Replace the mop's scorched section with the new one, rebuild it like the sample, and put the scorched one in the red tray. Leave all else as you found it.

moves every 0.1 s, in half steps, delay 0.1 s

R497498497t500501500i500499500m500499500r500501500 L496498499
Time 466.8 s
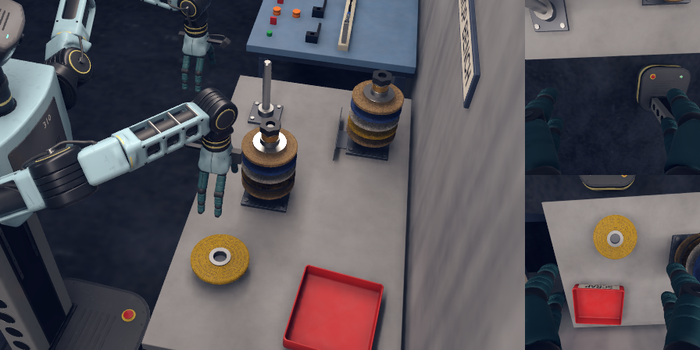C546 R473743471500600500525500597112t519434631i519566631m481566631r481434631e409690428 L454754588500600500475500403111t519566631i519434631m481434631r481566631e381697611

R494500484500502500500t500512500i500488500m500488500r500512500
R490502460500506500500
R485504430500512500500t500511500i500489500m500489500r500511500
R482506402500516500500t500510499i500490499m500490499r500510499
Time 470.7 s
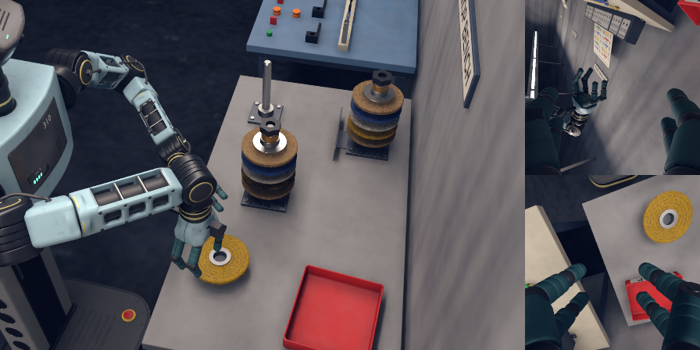C546 R465746428500600500549500587055t519464631i519536631m481536631r481464631e396687396 L457769480538486409583549527111t519566631i519434631m481434631r481566631e400764598

L405578413467510651500e427578429
L404550425473514619500e435558440
L420526444480516584500e450540454
L447510466487512550500e472520472
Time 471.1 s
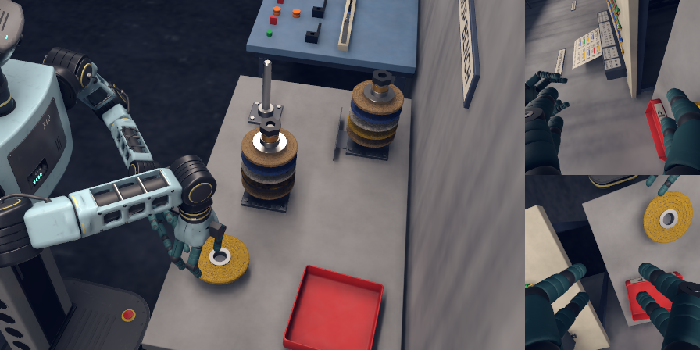C546 R465746428500600500549500587055t519464631i519536631m481536631r481464631e396687396 L442783465538503408514599509111t519566631i519434631m481434631r481566631e387779585

L473502485e489508487
Le501502498
hold
hold
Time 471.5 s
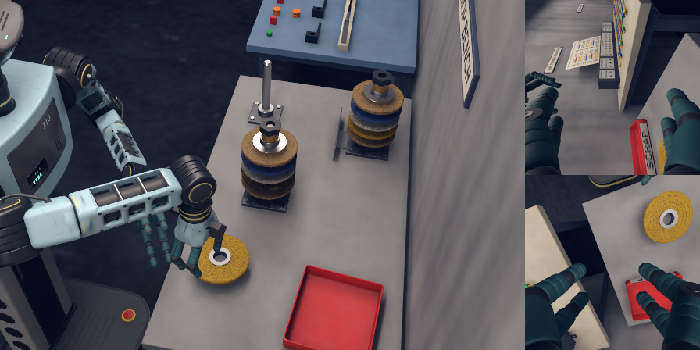C546 R465746428500600500549500587055t519464631i519536631m481536631r481464631e396687396 L437784462534505406498600505111t519566631i519434631m481434631r481566631e383782582

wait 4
L498498501
hold
hold
hold
B500502500
B501509501
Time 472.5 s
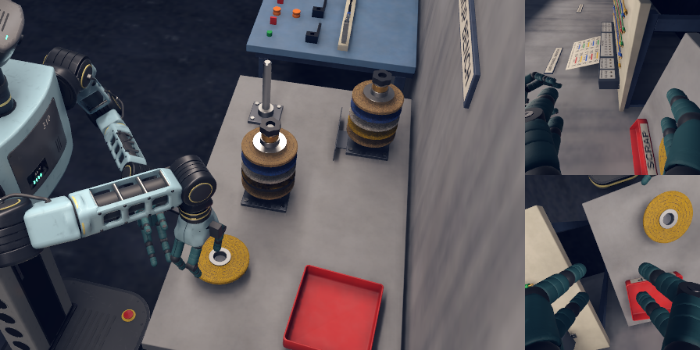C546 R465746428500600500549500587055t519464631i519536631m481536631r481464631e396687396 L437784463534505406499600505111t519566631i519434631m481434631r481566631e383782582

B502518501
B503527502
B503535502
B504543503
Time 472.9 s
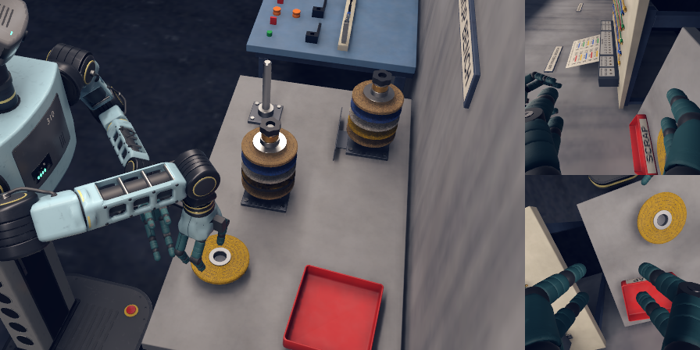C546 R468746434500600500548500587055t519464631i519536631m481536631r481464631e398687403 L439784468534505406499600505111t519566631i519434631m481434631r481566631e385782589

B505550503
B506556504
B506561504
B506565504
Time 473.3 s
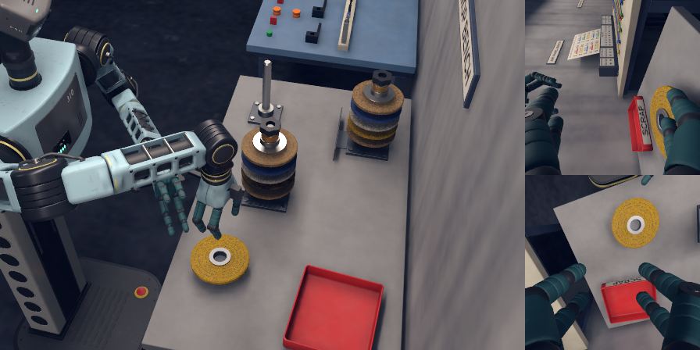C546 R475746455500600500548500588055t519464631i519536631m481536631r481464631e406687423 L447784489535505406499600505111t519566631i519434631m481434631r481566631e391782608

R497498503 B506568505
B506569505
B507568505
B507567504
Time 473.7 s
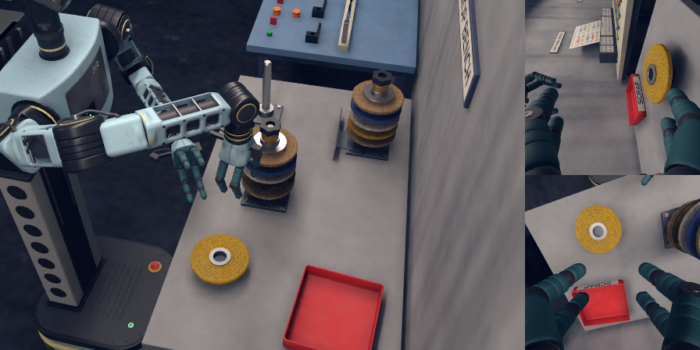C546 R485746484500600500546500589055t519464631i519536631m481536631r481464631e416687450 L456784517536505407498600505111t519566631i519434631m481434631r481566631e399782635

B506564504
B506561504
B506556504
B505550503
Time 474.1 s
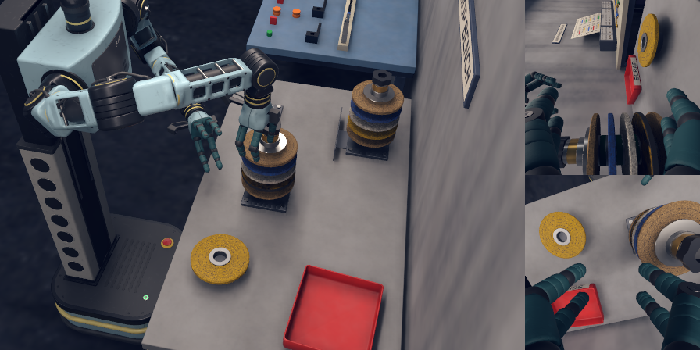C546 R495746512500600500545500589055t519464631i519536631m481536631r481464631e426687477 L465784545537505407498600504111t519566631i519434631m481434631r481566631e406782662

B504543503
B503535503
B503527502
B502518501
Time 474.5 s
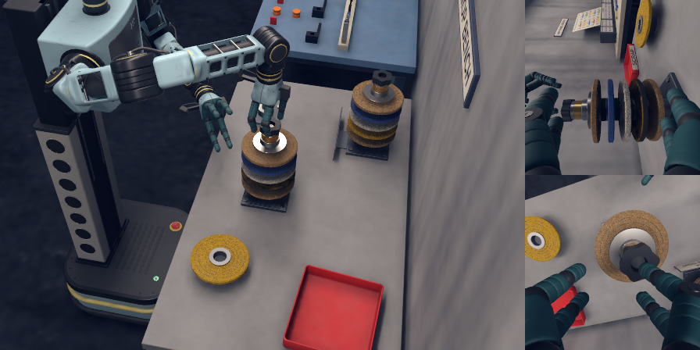C546 R501746531500600500544500590055t519464631i519536631m481536631r481464631e433687495 L471784564538505408498600504111t519566631i519434631m481434631r481566631e411782680

B501509500
hold
hold
hold
